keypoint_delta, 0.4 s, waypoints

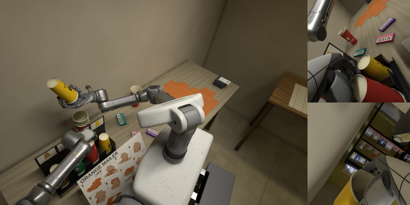R -366 666 715, -34 -88 -34, -52 48 -71, 65, tips 12 11 134, 25 91 135, 6 94 136, -12 90 131. L -264 983 628, -14 98 11, -42 4 -91, 58, tips 12 -10 134, 26 -85 136, 7 -84 136, -11 -45 62. Base. Camera 1164, 9 69 72, 99 -12 0

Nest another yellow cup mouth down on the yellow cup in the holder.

R500500500492508490507493511t498503500i500499500m500498500r500498500 L500501500498500496502500504t500501500i500499500m500499500r500500500 B500500500
